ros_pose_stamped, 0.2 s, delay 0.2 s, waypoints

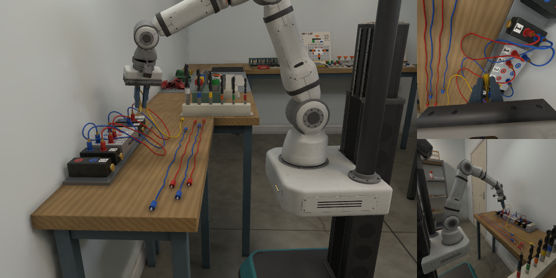R 595 -27 171, 19 -22 -96, 93 36 11, 13. Base. Camera 397 1028 411, -2 -94 -33, -100 3 -2
pose: {position: {x: 0.5951, y: -0.0271, z: 0.1711}, orientation: {x: 0.564, y: 0.813, z: -0.034, w: 0.143}}
gripper: {position: 0.0130}
base: {forward: 0.0000, left: 0.0000, turn_left: 0.000}

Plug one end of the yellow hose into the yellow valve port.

pose: {position: {x: 0.6512, y: -0.1171, z: 0.1686}, orientation: {x: 0.476, y: 0.814, z: -0.164, w: 0.290}}
gripper: {position: 0.0000}
base: {forward: 0.0005, left: 0.0000, turn_left: 0.000}
